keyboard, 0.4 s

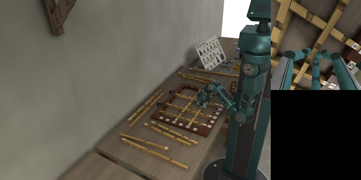R 387 1048 1355, 5 99 12, 81 3 -58, 7, tips 0 -23 152, 6 3 147, -5 3 151. Base. Camera 1072, -6 52 85, 99 12 0

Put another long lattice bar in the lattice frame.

> a1 r7 z4 thumb -1 -31 18 index 24 20 26 middle -13 16 11
